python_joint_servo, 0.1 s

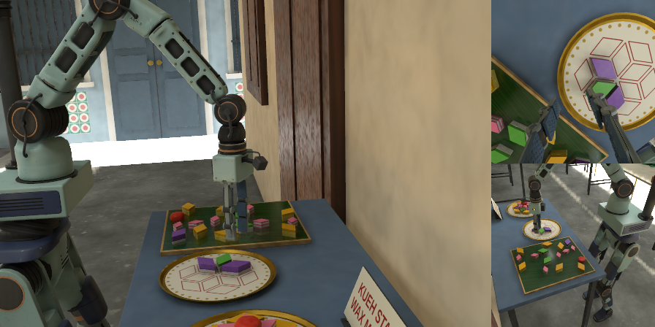R joints 20 37 6 105 -6 38 18, 499 -129 85, 0 -1 -100, -48 -88 1, 50. Torso joints 428. Base. Camera 488 -1303 524, 3 97 -24, 100 -5 -5
arm.servo_j([0.343, 0.649, 0.100, 1.830, -0.108, 0.669, 0.318])
arm.gripper.move(0.050)
torso.move(0.428)
base.move(0.000, 0.000, 0.000)

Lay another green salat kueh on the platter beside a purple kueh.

arm.servo_j([0.216, 0.634, 0.076, 1.857, -0.085, 0.657, 0.484])
